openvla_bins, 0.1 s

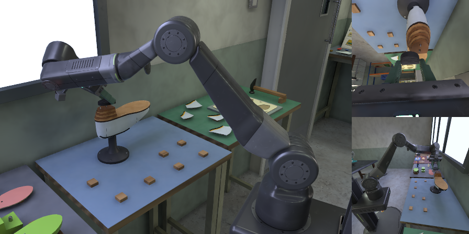R -232 -64 1070, 45 47 76, -73 -30 62, 41. Base. Camera 647, 2 -91 -42

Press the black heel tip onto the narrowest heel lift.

125 127 134 129 129 126 72 128 128 128
